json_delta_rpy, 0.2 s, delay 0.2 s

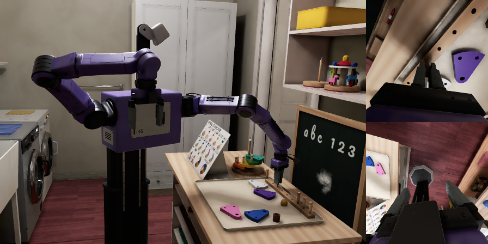R 386 -175 1259, 0 0 -100, 0 -100 0, 94. L 336 659 855, 0 0 -100, 8 -100 0, 14. Base. Camera 1365 -740 1505, -79 58 -21, 59 81 3

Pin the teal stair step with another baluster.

{"left": {"position": {"x": -29.5, "y": 12.3, "z": 25.8}, "rotation": {"roll": 0.0, "pitch": 0.0, "yaw": -0.5}, "grip": 0.00}}
